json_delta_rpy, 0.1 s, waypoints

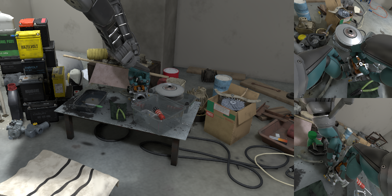R 479 31 96, 0 1 -100, 85 52 0, 4, tips 18 33 106, 18 61 108, 6 43 72, -10 40 65. L 478 66 60, -28 -70 -66, -89 -8 46, 17, tips 16 -24 125, 15 -68 126, 7 -45 63, -10 -43 56. Base. Camera 459 -1126 639, 4 89 -46, 100 -4 2

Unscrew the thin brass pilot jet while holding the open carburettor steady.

{"right": {"position": {"x": -1.4, "y": -4.1, "z": -1.0}, "rotation": {"roll": -0.4, "pitch": -0.4, "yaw": -49.8}, "thumb": {"thumb_x": 0.0, "thumb_y": -0.5, "thumb_z": 0.3}, "index": {"index_x": 0.3, "index_y": 0.2, "index_z": -1.0}, "middle": {"middle_x": 0.5, "middle_y": -0.1, "middle_z": 1.8}, "ring": {"ring_x": -0.2, "ring_y": 0.5, "ring_z": 1.0}}, "left": {"position": {"x": -0.9, "y": 0.6, "z": -0.7}, "rotation": {"roll": 0.0, "pitch": 0.1, "yaw": 0.0}, "grip": 0.02, "thumb": {"thumb_x": 0.1, "thumb_y": -9.7, "thumb_z": -2.0}, "index": {"index_x": 0.6, "index_y": 6.9, "index_z": -1.4}, "middle": {"middle_x": 0.0, "middle_y": 0.4, "middle_z": 0.4}, "ring": {"ring_x": 0.0, "ring_y": -0.1, "ring_z": 1.3}}, "base": {"forward": 0.1, "left": 0.2, "turn_left": 0.0}}
